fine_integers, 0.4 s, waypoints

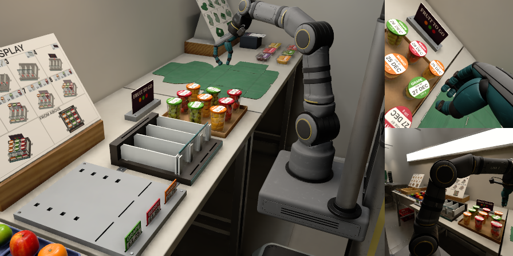R 445 -215 989, -14 -1 -99, 99 1 -14, 16, tips 13 25 104, 18 54 105, 3 54 105. Base. Camera -15 1096 1401, 36 -82 -45, -91 -41 2
44505,-21452,98869,-21461,-21613,1524,1647,1265,2483,10405,1821,5365,10545,339,5414,10528,0,0,0

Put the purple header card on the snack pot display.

57303,-13129,96206,-22061,-22585,-166,1651,1262,2490,10405,1819,5368,10544,341,5417,10525,-6,10,0
